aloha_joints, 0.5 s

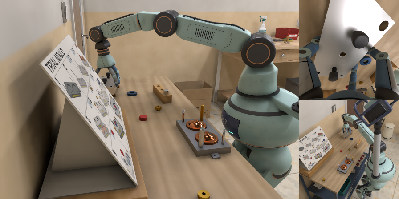R joints 32 63 35 1 83 159, 535 -366 47, -16 3 -99, -97 20 17, 94, tips 0 -76 145, 28 35 149, -26 35 145. Torso joints 270. Base. Camera 562 871 428, -17 -92 -36, -98 18 0
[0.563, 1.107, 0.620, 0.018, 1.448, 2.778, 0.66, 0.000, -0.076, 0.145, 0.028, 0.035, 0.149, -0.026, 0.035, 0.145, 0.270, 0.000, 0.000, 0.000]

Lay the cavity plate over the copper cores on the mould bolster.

[0.530, 0.816, 1.073, 0.038, 1.252, 2.563, 0.55, 0.000, -0.026, 0.145, 0.004, 0.003, 0.138, 0.000, 0.000, 0.130, 0.270, 0.000, 0.000, 0.000]
